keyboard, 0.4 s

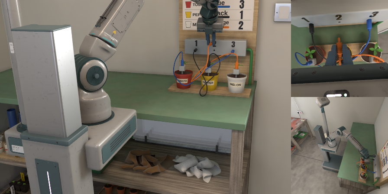R 291 309 1592, 14 88 44, 94 2 -33, 13. Base. Camera 540, -1 33 94, 100 4 0

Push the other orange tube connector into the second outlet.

> d9 f38 w24 x13
